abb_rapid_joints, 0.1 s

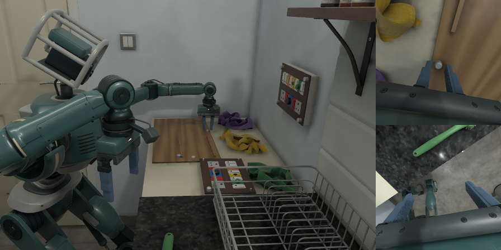R joints 129 61 -98 105 -64 111 -133, 382 -298 249, 0 0 -100, 0 -100 0, 110. L joints 74 85 -72 71 88 -93 -83, 380 627 35, -1 0 -100, -93 -36 1, 28. Torso joints 263. Base. Camera 684 -830 617, -25 90 -36, 96 28 2
T_ROB_R: MoveAbsJ [129.5,61.0,-97.6,104.8,-63.8,110.8,-132.5], vmax, fine, tool0;
T_ROB_R: g_MoveTo 110.0;
T_ROB_L: MoveAbsJ [74.5,85.0,-71.6,71.5,87.6,-93.1,-82.5], vmax, fine, tool0;
T_ROB_L: g_MoveTo 28.1;
Set_torso [262.5];
Set_base [0.0,0.0,0.0];

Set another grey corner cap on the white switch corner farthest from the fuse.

T_ROB_L: MoveAbsJ [73.3,85.0,-72.0,71.5,88.0,-91.5,-82.5], vmax, fine, tool0;
T_ROB_L: g_MoveTo 0.1;
